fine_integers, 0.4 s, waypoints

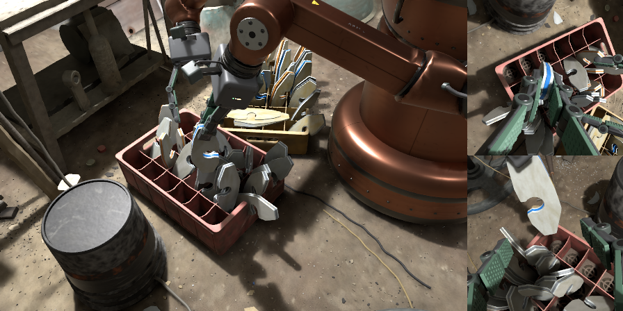R 471 -443 362, 56 51 -65, 69 -73 2, 94. L 551 -355 413, 10 -45 -89, -73 -64 24, 11. Camera 942 18 882, -55 -43 -72, -56 82 -7
47131,-44324,36212,-24316,-9769,-11231,9398,55144,-35517,41314,25129,-10661,3866,1149

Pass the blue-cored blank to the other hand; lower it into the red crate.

44504,-46485,38817,-26298,-9922,-8247,9397,55364,-35285,36548,26496,-12162,5588,15
